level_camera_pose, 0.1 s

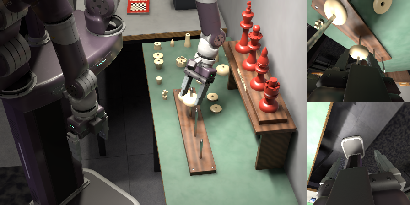R -197 961 910, 0 100 0, -64 0 -77, 94. L 106 1055 1216, -31 91 -29, 70 0 -72, 57. Base. Camera 1163, -1 66 75, 100 2 0
R451740478500600500436500423094 L526764554469591471570500428057 B500500500

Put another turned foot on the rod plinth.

L526773554470591470570500429051
